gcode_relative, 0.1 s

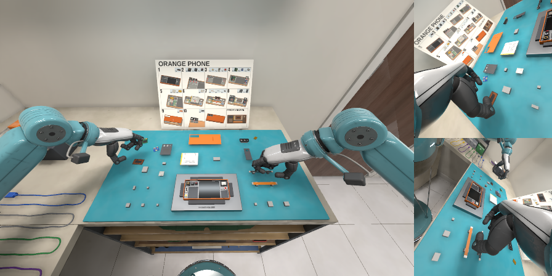R 385 -186 85, -3 0 -100, 30 96 0, 14, tips 18 27 106, 18 67 108, 6 43 74. L 466 260 75, -3 -3 -100, -83 56 1, 21, tips 17 -22 107, 16 -72 108, 6 -43 74. Base. Head 0 46. Camera 167 0 467, 70 0 -72, 0 -100 0

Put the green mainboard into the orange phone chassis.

T1 G91 G1 X0.2 Y-15.0 Z3.0 A-0.2 B-0.5 C-1.8 S14.0
T2 G91 G1 X10.7 Y1.6 Z-2.5 A-0.2 B0.0 C3.8 S21.1
